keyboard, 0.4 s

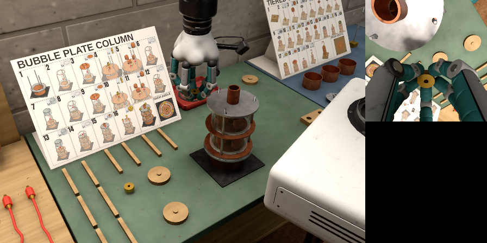R 29 437 704, -1 100 0, -89 -1 -45, 21, tips 0 -18 147, 17 -5 146, 11 15 147, -11 15 146, -17 -5 147. Base. Camera 679, 0 60 80, 100 0 0

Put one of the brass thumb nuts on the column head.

> d53 r20 w56 q20 x15
